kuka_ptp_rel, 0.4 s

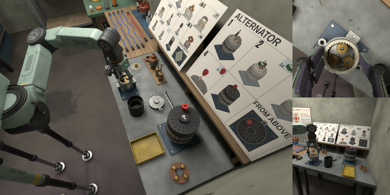R joints -81 100 73 121 81 98 101, 625 146 99, 12 9 -99, 60 -80 0, 69. Torso joints 584. Base. Camera 562 -398 679, 17 54 -82, 93 -35 -4

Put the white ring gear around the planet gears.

PTP_REL {A1 -0.08, A2 -0.06, A3 -0.04, A4 0.04, A5 -0.02, A6 -0.05, A7 0.03}
GRIP(83.7)
